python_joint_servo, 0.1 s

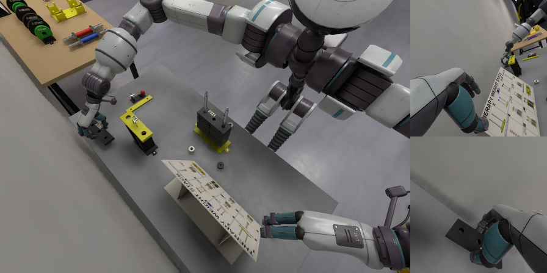R joints 125 73 -119 88 81 -31 18, 765 -570 61, 2 -1 -100, 100 8 2, 50, tips 21 22 153, 30 92 155, 5 93 155. L joints 150 83 -108 124 114 -46 -15, 596 266 386, 18 -24 -95, -58 76 -30, 66, tips 22 -15 153, 30 -101 154, 5 -102 155. Torso joints 438. Base. Camera 763 141 881, -38 -33 -87, -70 72 3
right.servo_j([2.177, 1.282, -2.078, 1.543, 1.408, -0.544, 0.308])
right.gripper.move(0.050)
right.move_thumb(0.021, 0.022, 0.153)
right.move_index(0.030, 0.092, 0.155)
right.move_middle(0.005, 0.093, 0.155)
left.servo_j([2.611, 1.443, -1.877, 2.162, 1.993, -0.811, -0.261])
left.gripper.move(0.066)
left.move_thumb(0.022, -0.015, 0.153)
left.move_index(0.030, -0.101, 0.154)
left.move_middle(0.005, -0.102, 0.155)
torso.move(0.438)
base.move(0.000, 0.000, 0.000)

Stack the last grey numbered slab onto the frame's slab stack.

right.servo_j([2.181, 1.285, -2.076, 1.548, 1.406, -0.551, 0.311])
right.gripper.move(0.035)
right.move_thumb(0.024, 0.058, 0.143)
right.move_index(0.030, 0.068, 0.149)
right.move_middle(0.006, 0.079, 0.151)
left.servo_j([2.611, 1.447, -1.877, 2.164, 1.993, -0.811, -0.263])
left.move_thumb(0.022, -0.014, 0.154)
left.move_index(0.030, -0.101, 0.155)
left.move_middle(0.005, -0.101, 0.154)
